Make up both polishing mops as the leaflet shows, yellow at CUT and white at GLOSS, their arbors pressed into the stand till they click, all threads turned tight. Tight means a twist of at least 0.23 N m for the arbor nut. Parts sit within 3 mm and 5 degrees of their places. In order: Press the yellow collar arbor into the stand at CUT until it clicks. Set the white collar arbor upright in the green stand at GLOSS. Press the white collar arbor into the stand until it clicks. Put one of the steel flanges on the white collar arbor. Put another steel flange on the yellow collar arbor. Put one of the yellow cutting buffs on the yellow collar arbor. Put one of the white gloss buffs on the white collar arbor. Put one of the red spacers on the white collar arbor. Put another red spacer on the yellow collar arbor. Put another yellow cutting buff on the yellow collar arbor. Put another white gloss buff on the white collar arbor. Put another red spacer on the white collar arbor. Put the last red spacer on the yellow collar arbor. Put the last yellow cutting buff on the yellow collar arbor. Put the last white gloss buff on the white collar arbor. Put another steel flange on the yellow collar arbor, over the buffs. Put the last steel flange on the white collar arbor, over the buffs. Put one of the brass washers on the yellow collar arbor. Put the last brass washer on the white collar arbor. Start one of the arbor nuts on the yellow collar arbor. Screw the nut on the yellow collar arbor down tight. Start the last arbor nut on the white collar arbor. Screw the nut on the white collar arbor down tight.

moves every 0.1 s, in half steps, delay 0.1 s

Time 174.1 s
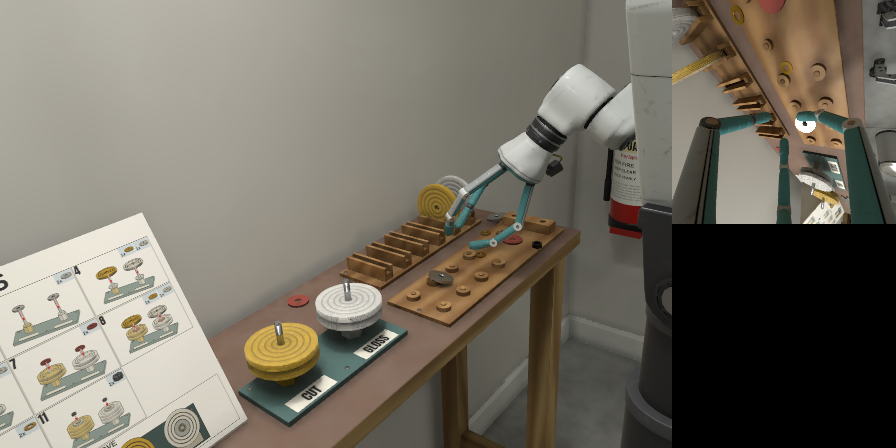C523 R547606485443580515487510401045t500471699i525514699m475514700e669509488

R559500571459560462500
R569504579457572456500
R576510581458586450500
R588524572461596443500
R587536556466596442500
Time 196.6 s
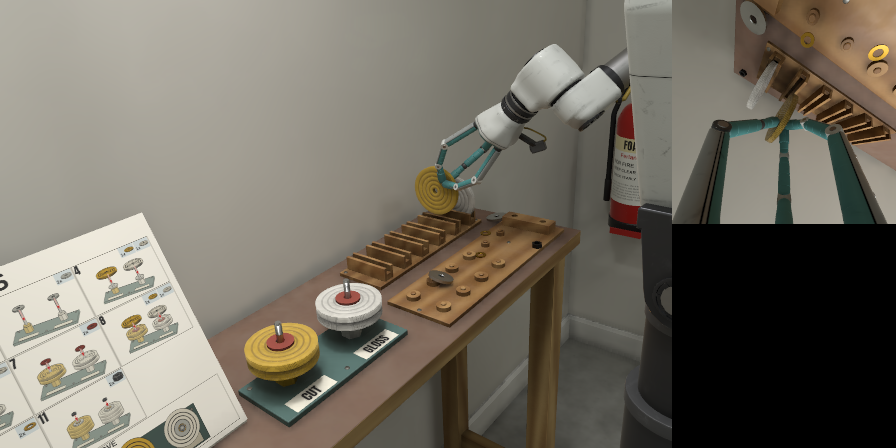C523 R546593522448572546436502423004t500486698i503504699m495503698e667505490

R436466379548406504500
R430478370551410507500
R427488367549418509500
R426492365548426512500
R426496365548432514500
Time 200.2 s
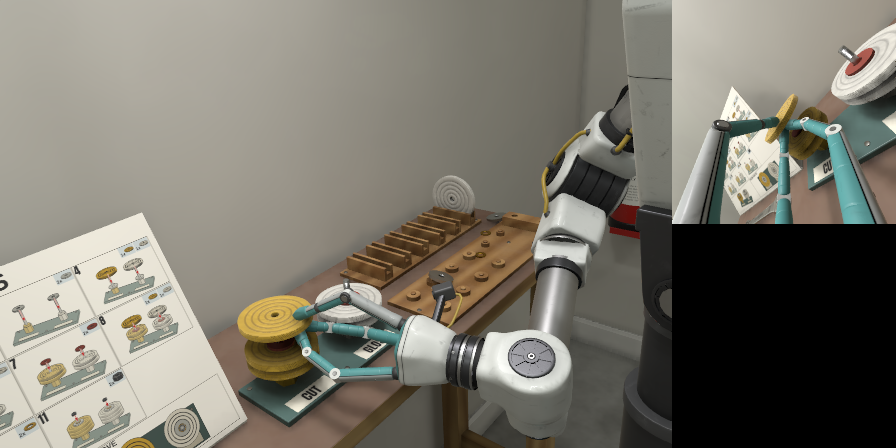C523 R480600411412500548502600504004t500486698i503504699m495503698e585575451

R499510496
R499508496
hold
hold
hold
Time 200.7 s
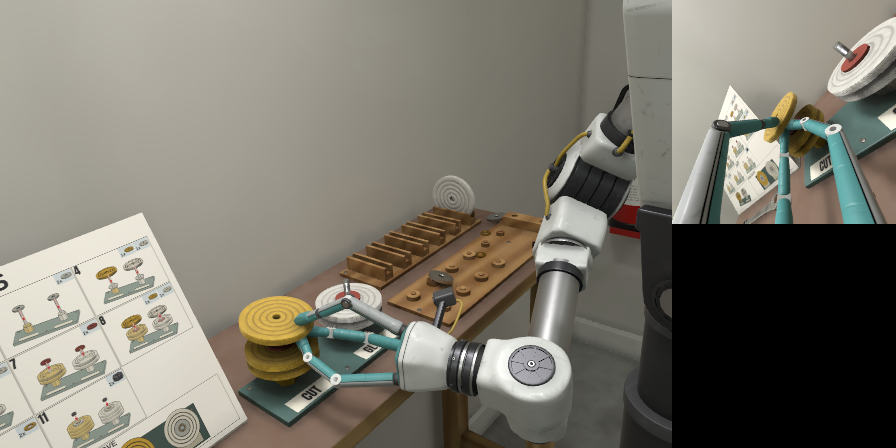C523 R480601411412500548502600504004t500486698i503504699m495504698e586576451

hold
hold
R498500500
R498500498
R497500497
hold
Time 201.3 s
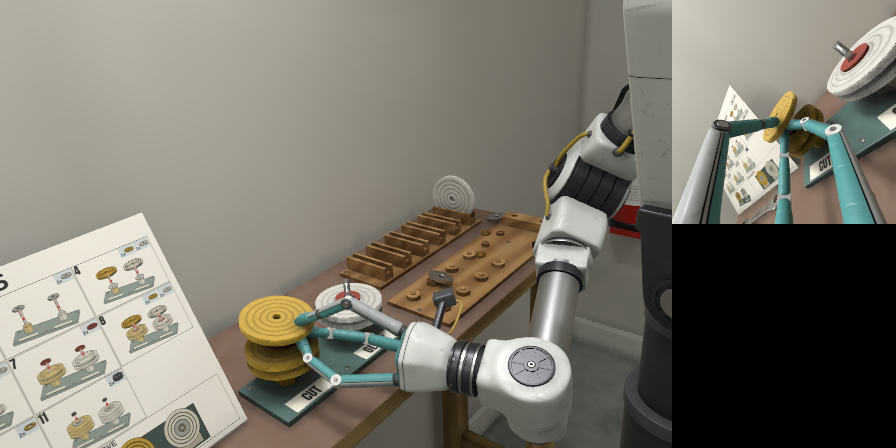C523 R480601411412500548502600504004t500486698i503504699m495504698e586576451

R499500494
R501500496
R503498497500500500500
hold
R502498500
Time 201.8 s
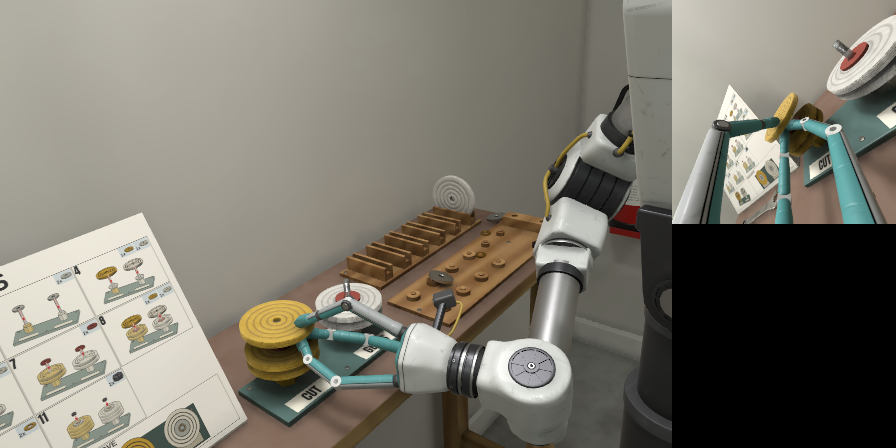C523 R480602411412500548502600504004t500486698i503504699m495504698e586576450

R500498502
R498498502
R496498501
hold
R497498497
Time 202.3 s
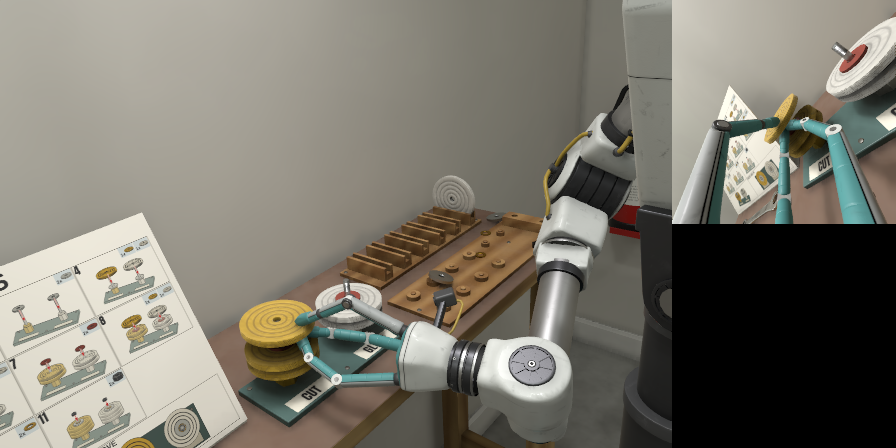C523 R480602411412500548502600504004t500486698i503504699m495504698e586576451

R499498494
hold
hold
hold
R500506498
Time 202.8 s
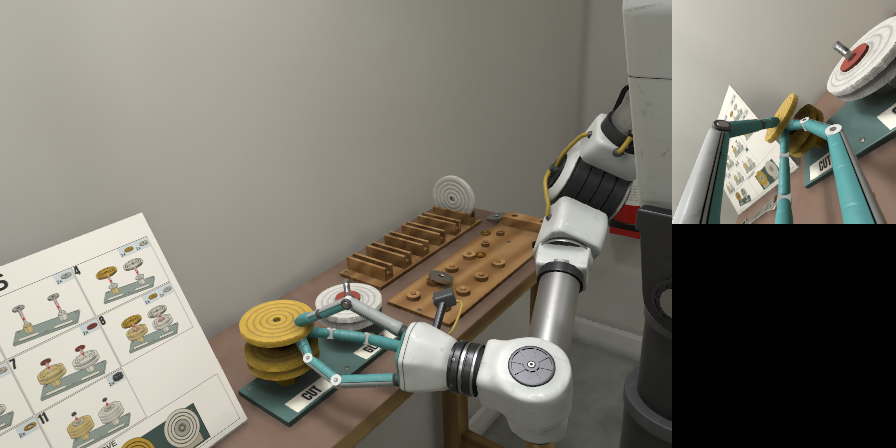C523 R480602411412500548502600504004t500486698i503504699m495504698e586576450

R500512498t500512496i486490493m514491493
R500514498t500504499i495496498m505497498
R500512498t500499500i501500500m499500500
Rt500499500i501501500m499501500
Rt500499500i501501500m499501500
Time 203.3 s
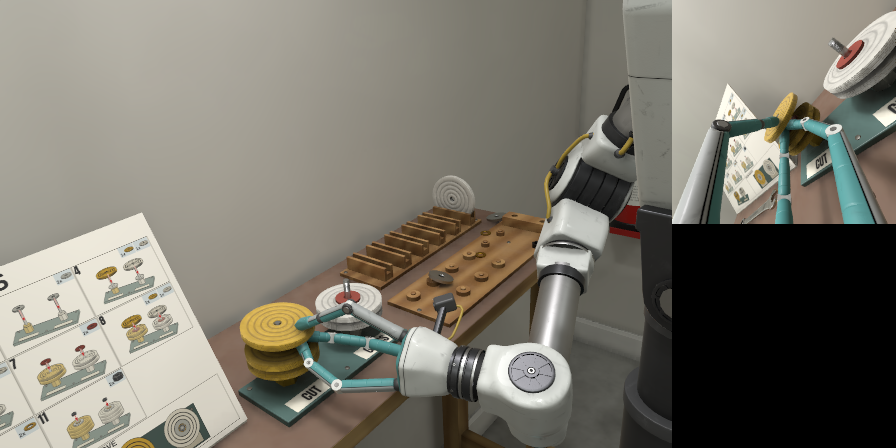C523 R480603411412500548502600504006t500485698i504505699m494504698e586576450

Rt500499500i502501500m498501500
Rt500496500i503501500m497502500
Ri503501500
Rt500499500m497502500
Rt500502500
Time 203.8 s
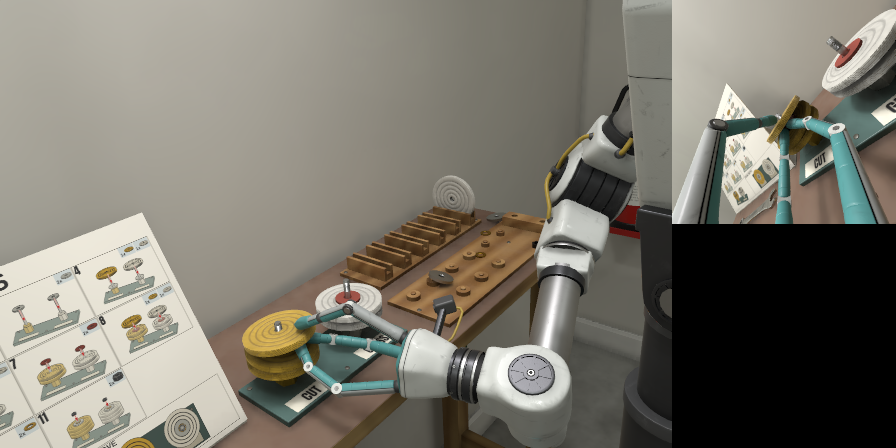C523 R480604411412500548502600504014t500481699i507506699m491506698e586576450

Rt500504499m498501500
Rt500504500
R505500495500496500500t500503500
R516500490500488500500
R528500488500476500500
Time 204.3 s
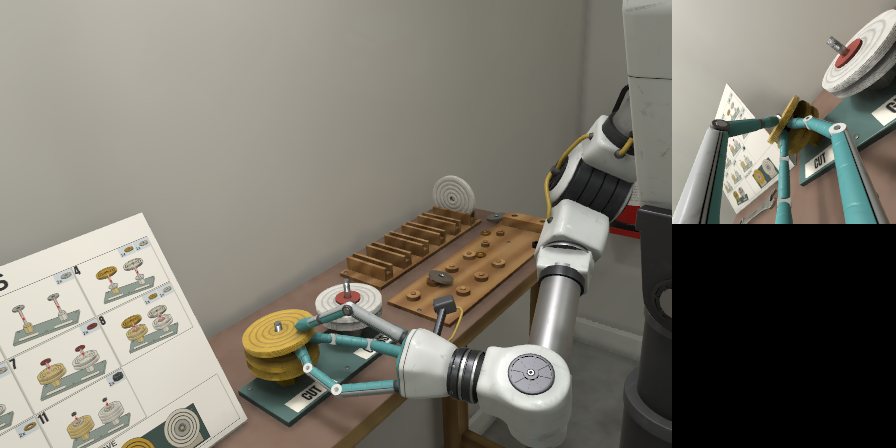C523 R481604411412500547502600504013t500485698i508507699m489507698e587576451

R538498485500466500500
R547494489496466499500t500497500i505502500m494504501
R556486495485478499500t500496500i509504500m494503501
R570480519471494498500t500496501i508503500
R585474550454506496500t500498501
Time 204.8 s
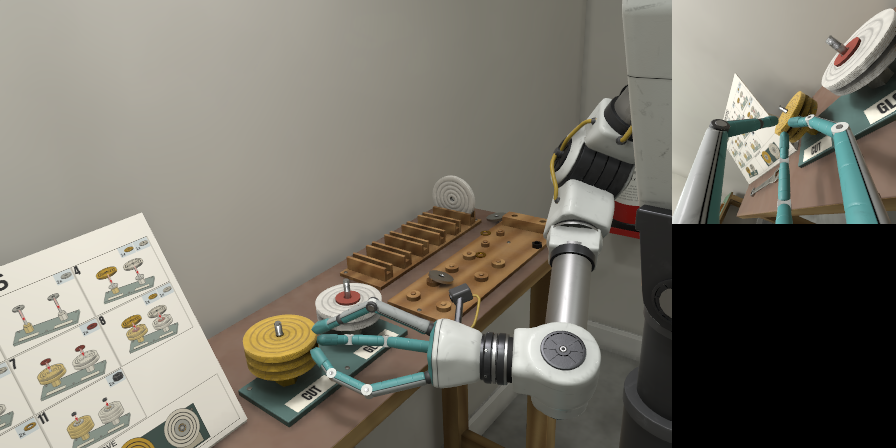C523 R489603409405502530502600500023t500482698i514510699m484510699e594571463

R597472585443514494500t500498501
R598470609439518493500t500499500i501500500e627450582
R597470620439520495500e629436582
R591472623442522497500e630424577
R589474623444524496500e634416568
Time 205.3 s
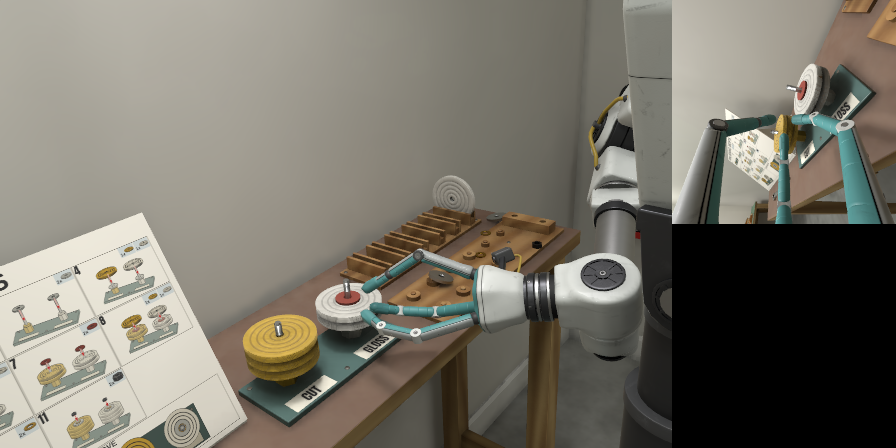C523 R507599427408518535504593462027t500480699i517510699m483510699e618562478

R586474626444526498500e636406559
R584476629446526498500e639396551
R582476629446528498500e640388540
R582478629448530497500e642384527
R581478629449532499500e638382512
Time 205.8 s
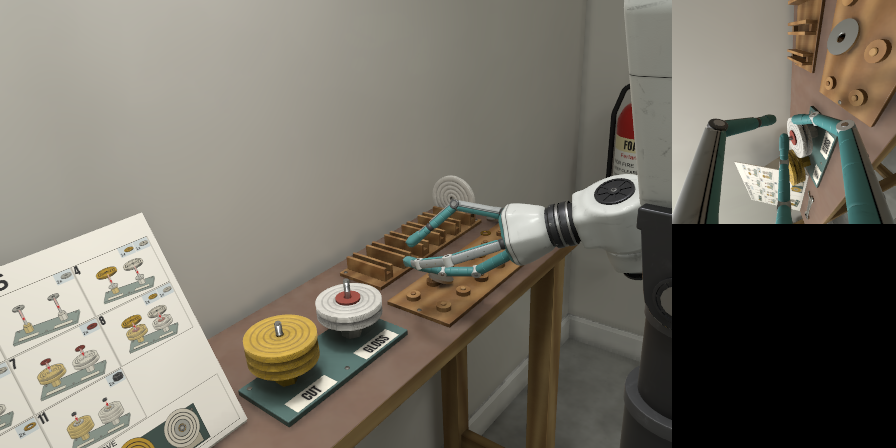C523 R523596451415533540497574433027t500480699i517510699m483510699e640546487

R579478632451534499500e633380499
R577480632453534500500e626380488
R578482634453536500500e618382477
R576482635453538500500
R574484635455540500500
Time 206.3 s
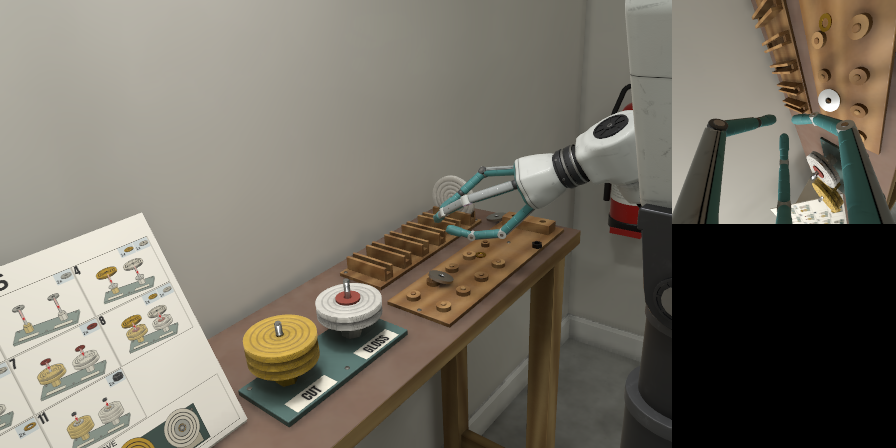C523 R540594478424548544480547414027t500480699i517510699m483510699e665523487

R572484636455542500500
R570488638457544500500
R567490641457546501500
R559496643457550501500
R551506642457554501500
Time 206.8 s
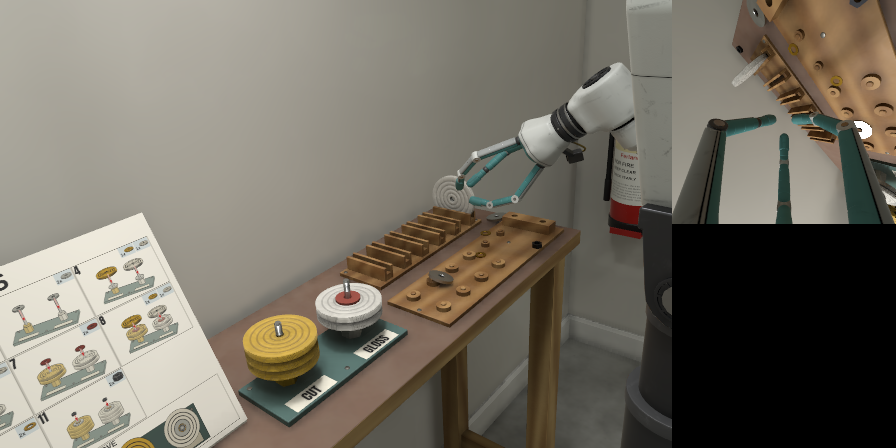C523 R557593509439564546452517414027t500480699i517510699m483510699e681506479

R532516622463548500500
R511522586473534500500
R496522548
hold
R495506505500504500500
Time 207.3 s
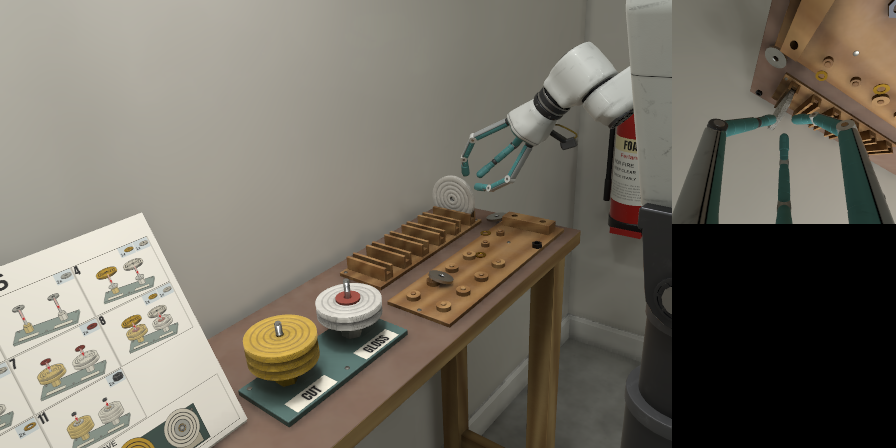C523 R562597528450573546433500426027t500480699i517510699m483510699e679506481

hold
hold
hold
R491508504
R484520510t500502500i498499500m501499500
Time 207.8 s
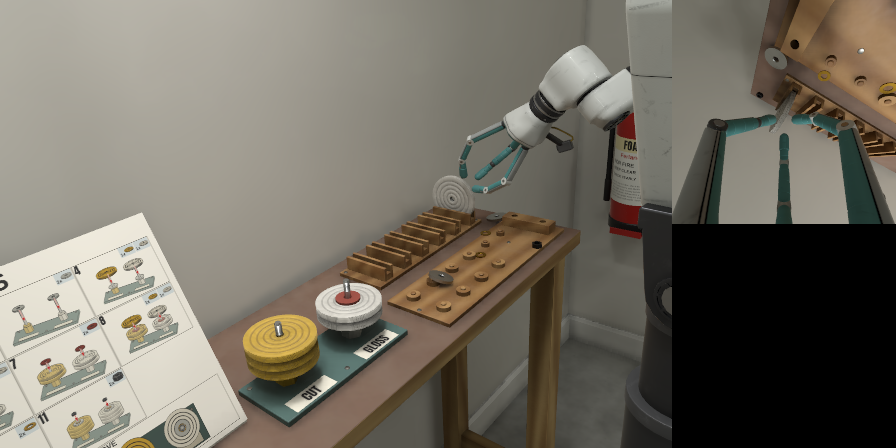C523 R561598529450573547431500427027t500480699i517510699m483510699e678506482

R479526515t500503499i496498499m503498499
R479526517t500508498i490494497m509494497
R484518512t500503501i498498501m502499501
R490514508t500502501i499499501m501499501
R493508504i500500501
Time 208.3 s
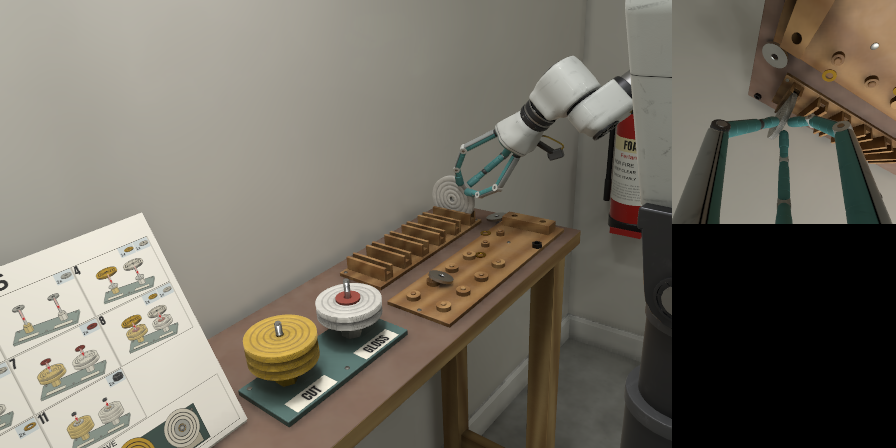C523 R558602532450573547431500427014t500485698i510506698m489506698e674509485

R494506501t500510497i488493496m512493496
R496502499t500516494i480488492m520489492
R498500498t500517493i480488491m520488491
Rt500518494i483487492m515488493
Rt500517494i485487492m513487493
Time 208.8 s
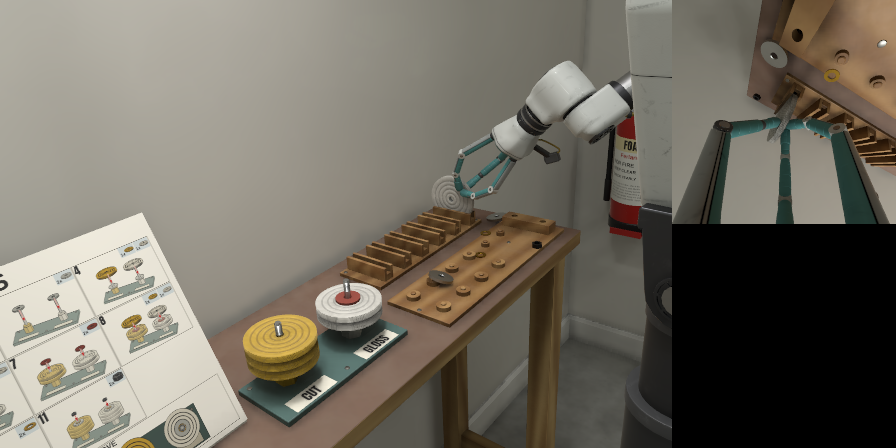C523 R557604533450573547431500427006t500488698i505506698m495506697e673510486

hold
Rt500516494i486486492
hold
Rm512486493
R500494498
R500488498i487485493m512486494
R500476498
R499460496t500517494m511485494
R499442494502498500500
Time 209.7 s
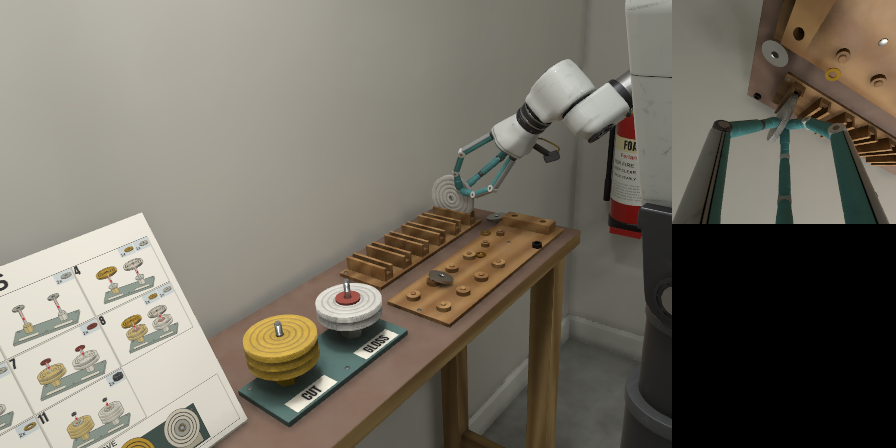C523 R557603533450573547431500427005t500487698i505504697m495504697e673510486

R498424490504492499500
R487420468514478499500i488485493m511486493
R469428433529456500500
R450446398541440501500
R439464376548432502500i489485493m510486494e514498491
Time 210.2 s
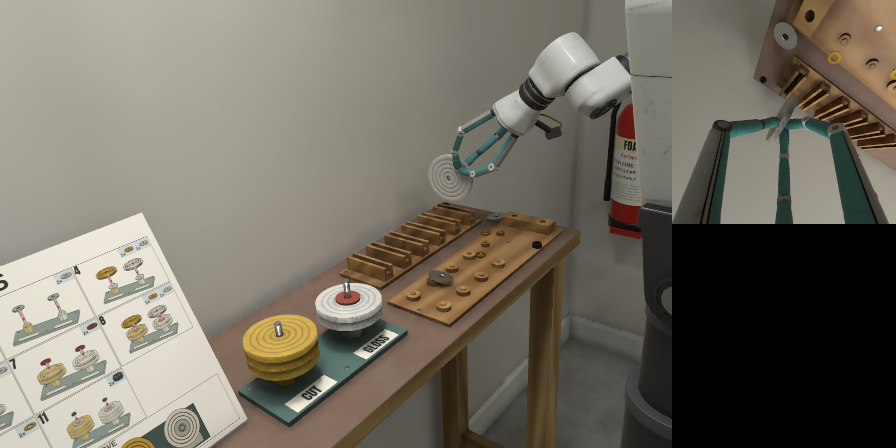C523 R554589528444569546442507419005t500486699i505504698m494504697e678506482

R435478365552434503500
R432486362554436504500
R429494360557440506500
R429498360557442508500i490485493m509486494
R429502360559446507500
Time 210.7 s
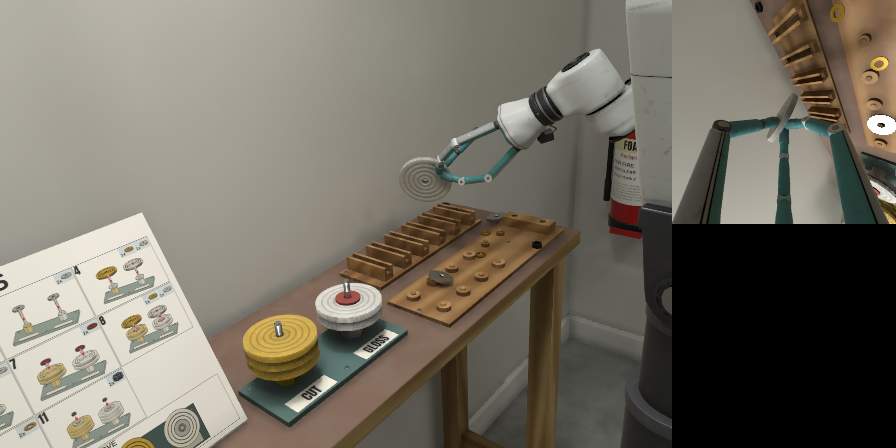C523 R541584505426555540477535409005t500486699i505504697m494503697e676509484

R428504363561448509500e444560523
R428506363564452510500t500519493i491485493m508486494e434566525
R428508363564454512500e421570524
R428514363567458514500e412580520
R428516363569460515500i492484494m507485495e403584514
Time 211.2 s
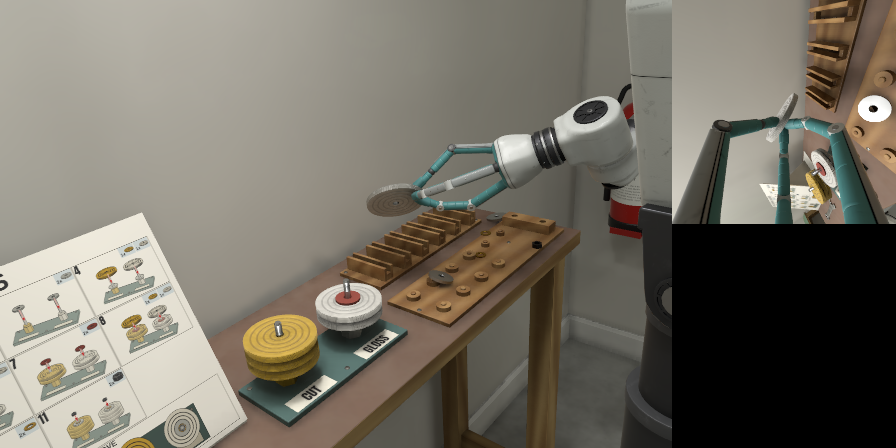C523 R525585475410533529505573432005t500486699i505503697m494503697e659525489

R428522363571462517500e395590505
R428526364574464518500e390592496
R432540372574468520500e388592486
R439554385575472522500e390590478
R453560410562478519500e410574473
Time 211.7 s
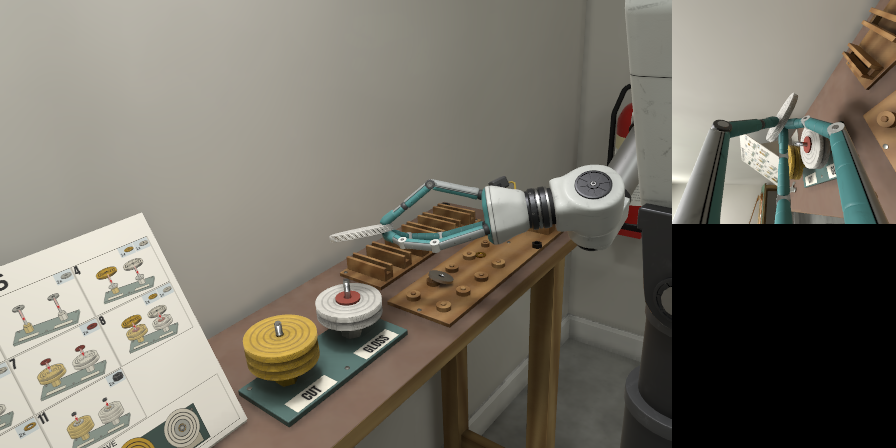C523 R511588450402513518507596472005t500486699i505503697m494503697e642540490

R471554443540486514500e442550478
R488536474520494506500e471524488
hold
R499506496
hold
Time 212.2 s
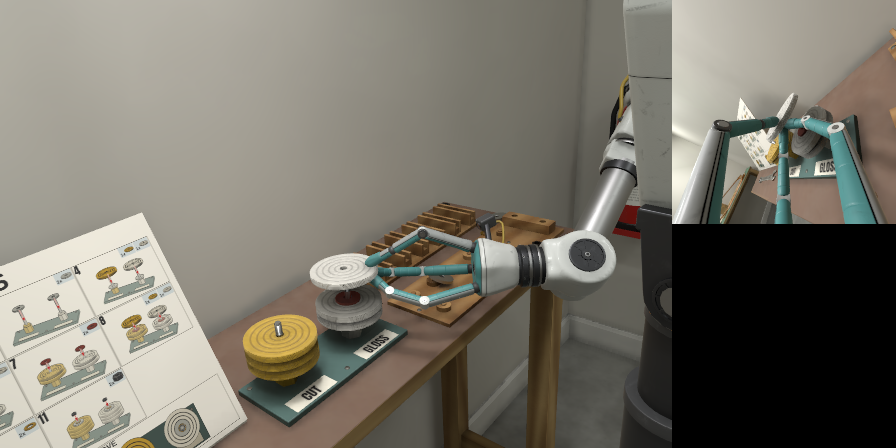C523 R505597439401500511500600500005t500486699i505503697m494503697e629551486

hold
R500498498
hold
R502502500
R502508502
R502510502
R502510500
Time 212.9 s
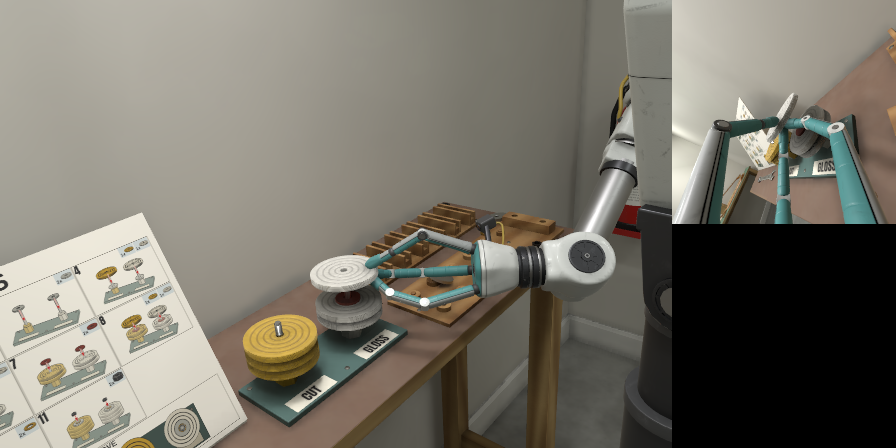C523 R505598439401500511500600500005t500486699i505503697m494503697e629551486

R500508498
R500510498
R500510498t500520493i493485495
R500510498
R499506496
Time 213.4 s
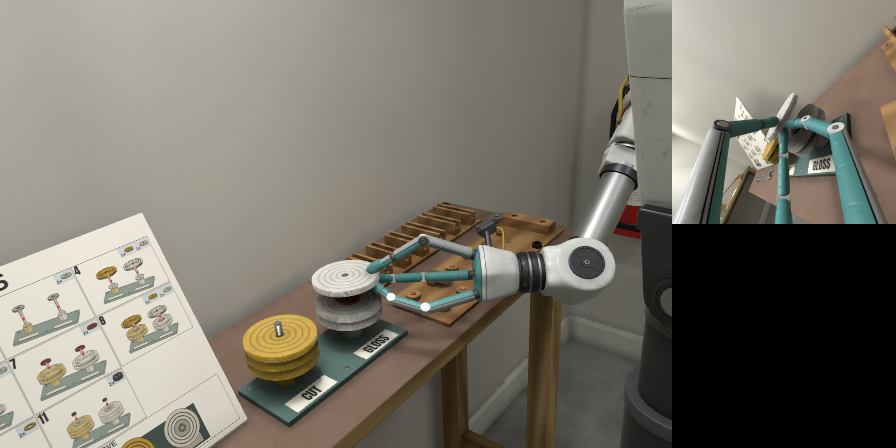C523 R505600439401500511500600500005t500486699i505503697m494503697e629552485

hold
R499500496
hold
hold
R499506496
R499510496t500515495i493490496m506491497
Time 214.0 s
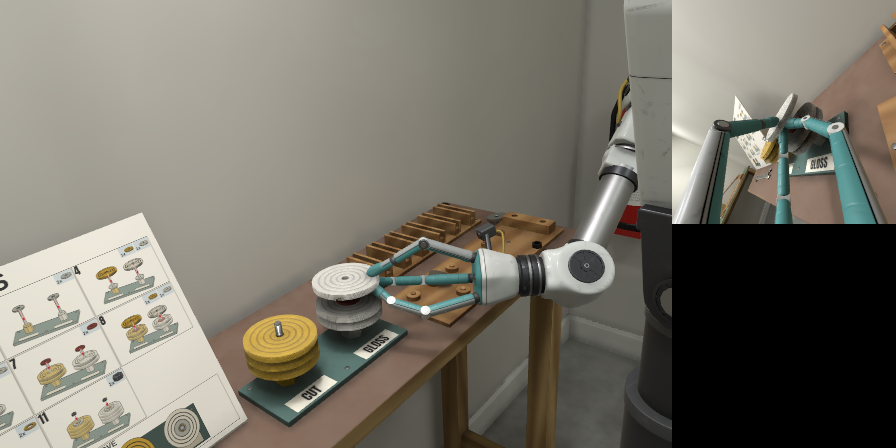C523 R505601439401500511500600500005t500486699i506503698m494503698e628552485

R499514496t500505499i498496499m502496499
R500510498t500499500i501500500m499500500
R500506498t500499500i501500500m499500500
R500502498t500499500i502501500m498501500
Rt500499500i502501500m498501500
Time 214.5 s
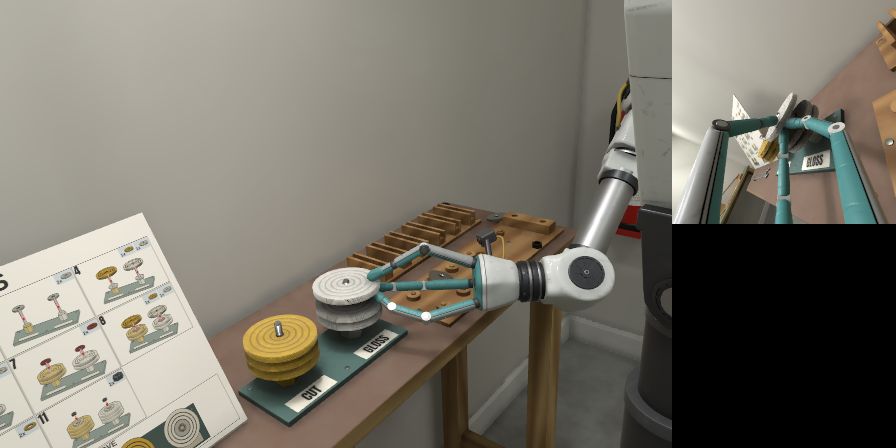C523 R505604439401500511500600500009t500483699i507504698m493504698e628553484

Rt500498500i503501500m497501500
Rt500498499i503501500
hold
Rt500501500i505503501m496503501
Ri505503501m495503501
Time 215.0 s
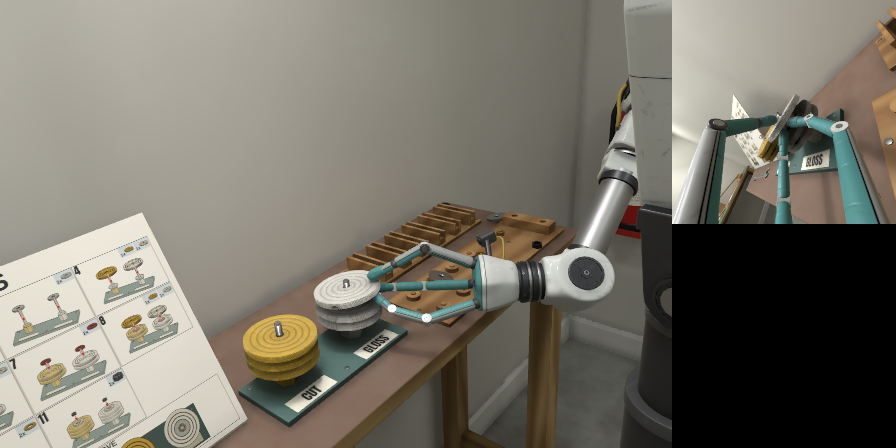C523 R505604439401500511500600500015t500481698i510506698m490505698e628553484

Rt500501501m495503501
hold
hold
hold
R516498496
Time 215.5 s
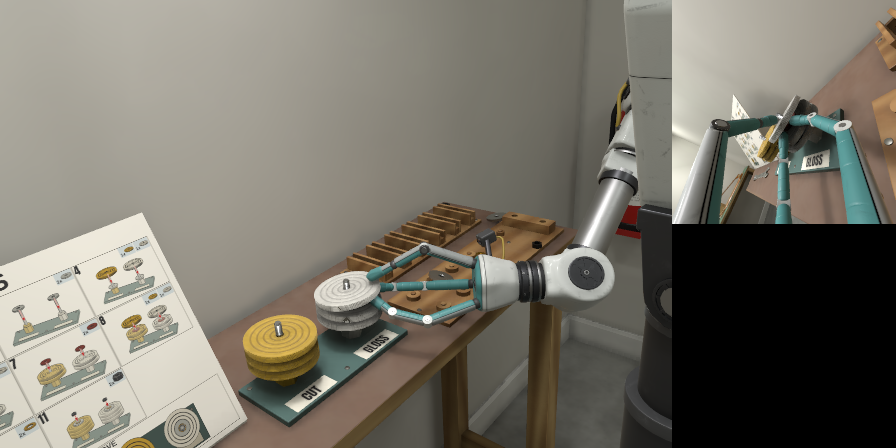C523 R505604439401500511500600500022t500482699i514508699m485508699e628553484

R536498494498500498500t500497500i503502500m497502500
R563496498484502491500t500492500i508505501m492505501
R579492507465504479500t500487500i513507501m488507501e578448519
R584488526436510463500t500489500m490506500e601418528
R578482546413516452500i506504500e612392532
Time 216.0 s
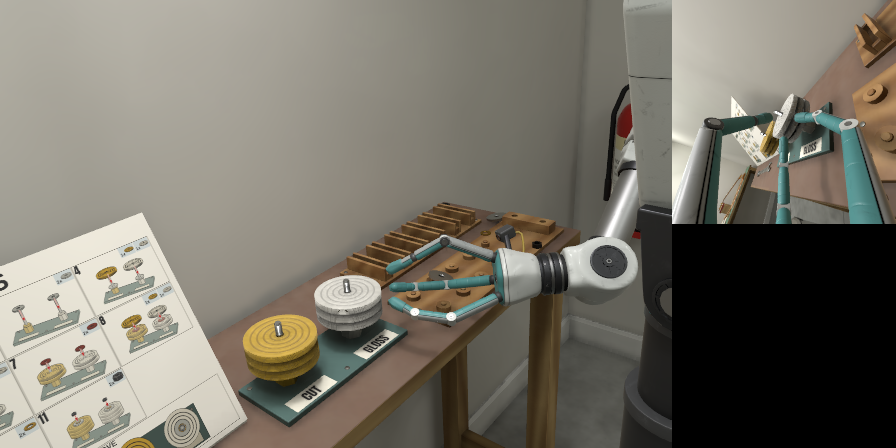C523 R517604441401511512509598484048t500469700i526515700m474515700e638547486

R566482555404524446500e608388525
R552480558408530447500e594394518
R541482552418534453500e572412510
R531486548429536457500e551426509
R527490545438538461500e531434511
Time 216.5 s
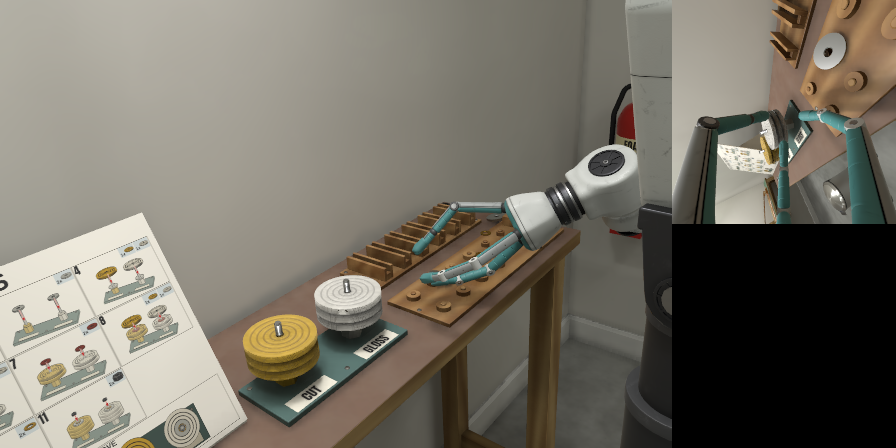C523 R527604451413548511529568433052t500467700i528517700m472516699e653531490

R522492544444538461500
R519494541448540462500
R519496541452542462500
R518500541454544461500
R516502544458548460500
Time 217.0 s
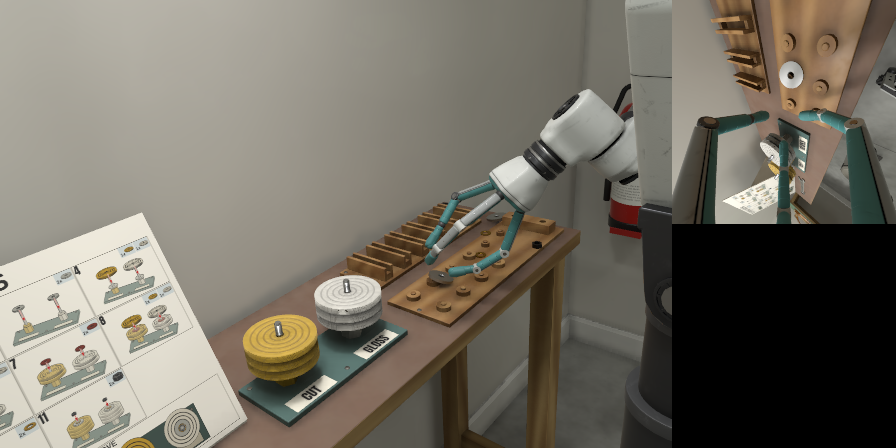C523 R533604461431572509519530407052t500467700i528517700m472516699e656519493

R514504544458552458500
R512508542459558456500
R508520545461564454500
R503532542464568451500e409464533
R497538531475554461500
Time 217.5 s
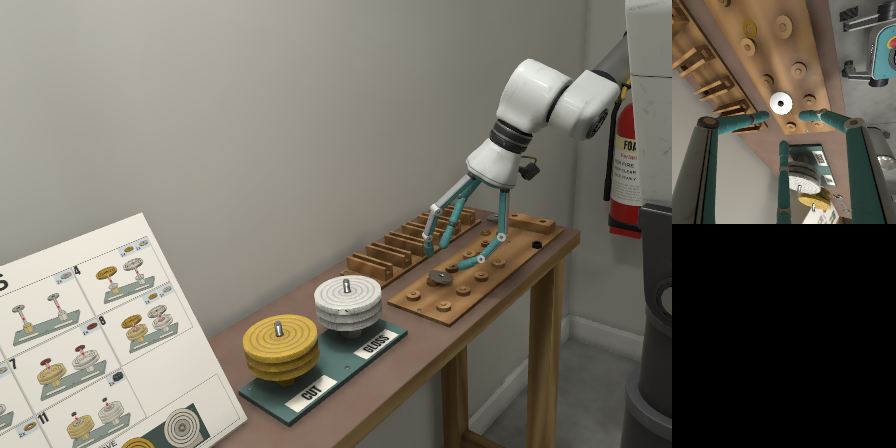C523 R537609471461592506482499402052t500467700i528517700m472516699e643510500

R493538516
R495528503495514489500
hold
R500504498500502498500
hold
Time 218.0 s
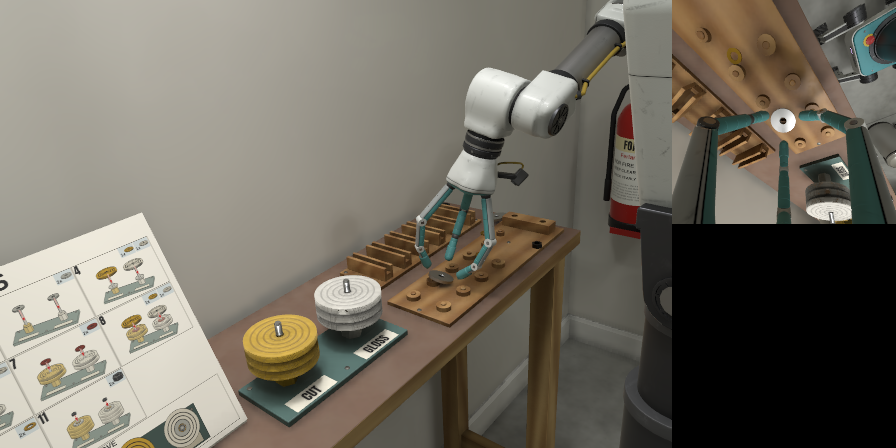C523 R537614473472596505467496406052t500467700i528517700m472516699e635510502

hold
hold
R501502506492478508500
R503506512483462514500
R501512514483462514500
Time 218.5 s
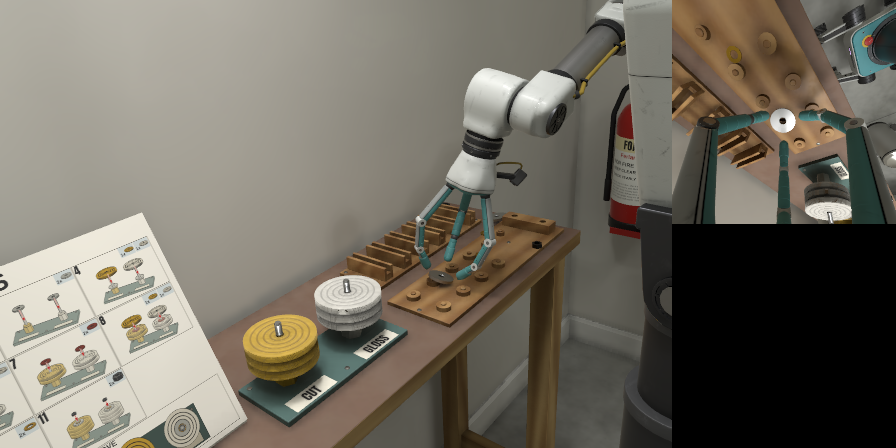C523 R537615473471596502472493404052t500467700i528517700m472516699e635509502

R497514507
R494516499
R491516496
R493514495
R495510497t500503500i497498500m502499500
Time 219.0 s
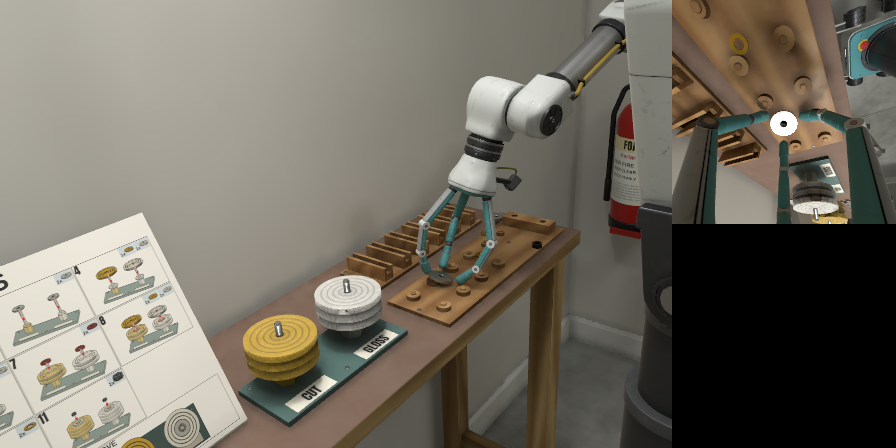C523 R536618474466594491486486402052t500467700i528517700m472516699e639508501

R497506497t500505500i496497500m504498500
R497504497t500505500i496497500
Rt500505500i495497500m504498500
Rt500505500i495497500m504498500
Rt500505500m504498500
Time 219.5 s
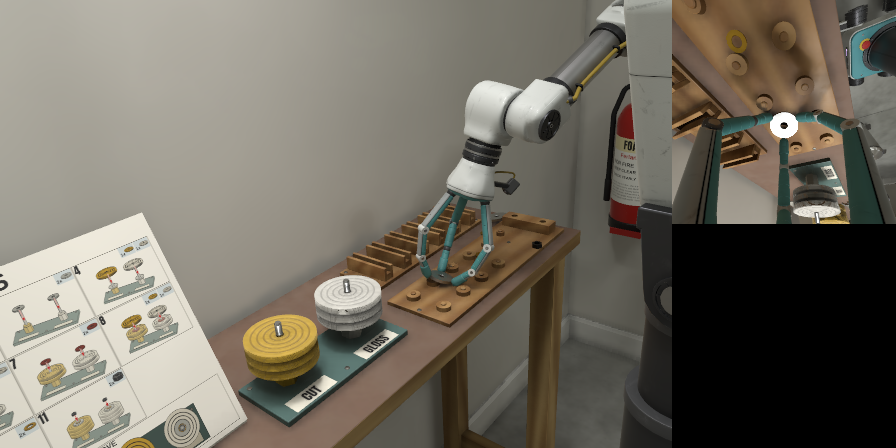C523 R536619474466594491486486402041t500474700i523513700m476514699e638509501

Rt500502499i498498499m502499499
Rt500506498i492495497m507496498
Rt500510497i487492496m512493496
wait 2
Rt500506499i492495498m507496499
Rt500506499i493496498m506496499
Rt500507498i492495497m507495498
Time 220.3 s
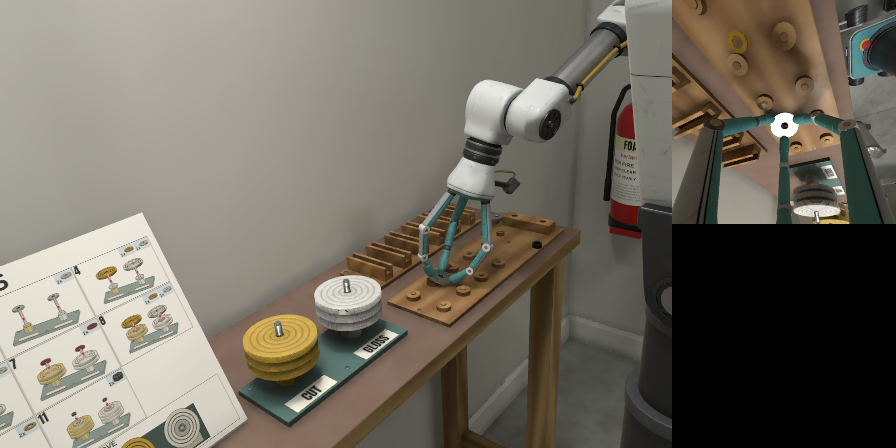C523 R536619474466594491486486402033t500477699i519511699m480512698e638509501

R499502496t500508498i490494497m509494498
hold
hold
R500502492512504499500
R501498487523508501500
R501496487523508501500
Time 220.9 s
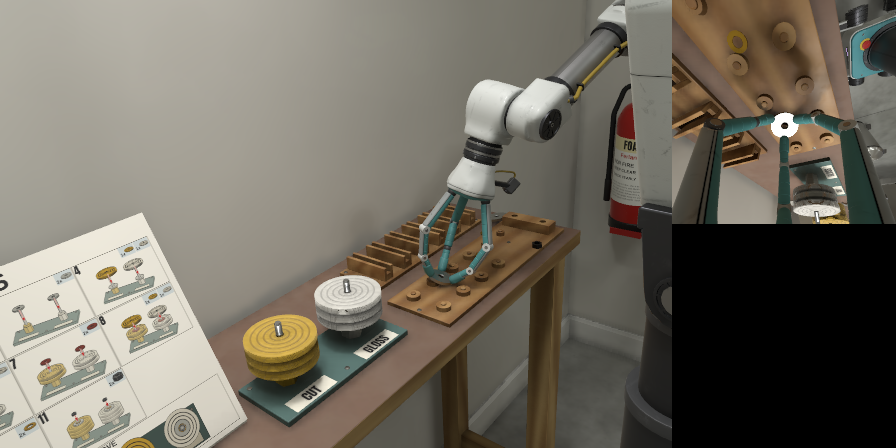C523 R536619474466594492485487402033t500477699i519512699m480512698e638509501

R502494491
R501490496
R501486496
R496468491502500498500
R485450481501500496500
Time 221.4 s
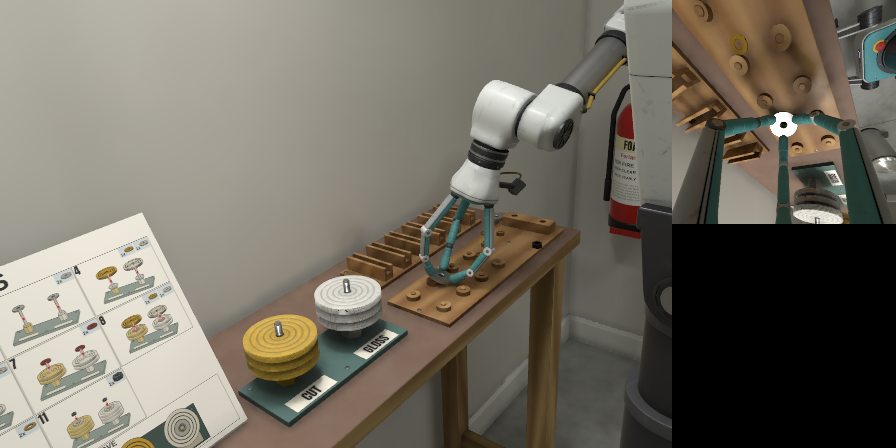C523 R536618474465594503482496402029t500480698i518510699m480510699e638512500

R459434462500500492500e446464516
R433426441499500488500e404464520
R413428423499500486500e365460518
R402432413499500486500
R399438408499500486500
